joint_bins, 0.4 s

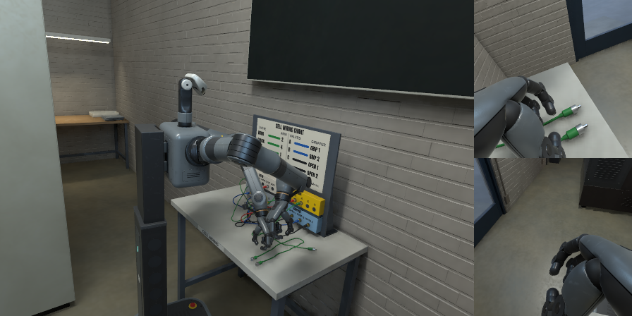R joints 91 113 -117 119 -100 95 32, 288 -490 227, 18 -48 -86, -98 -3 -19, 8, tips 17 29 107, 25 64 109, 6 44 75, -13 40 67. L joints 88 -4 -121 67 -26 12 148, 317 -286 55, -31 -3 -95, -24 97 5, 13, tips 17 -26 108, 26 -67 109, 6 -44 75, -13 -41 66. Torso joints 746. Base. Camera -340 -1273 807, 44 85 -27, 89 -45 6

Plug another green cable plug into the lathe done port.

128 127 128 128 128 129 129 21 128 128 128 128 128 128 128 128 128 128 128 128 106 133 132 134 118 104 115 35 128 128 128 128 128 128 128 128 128 128 128 128 128 128 128 128
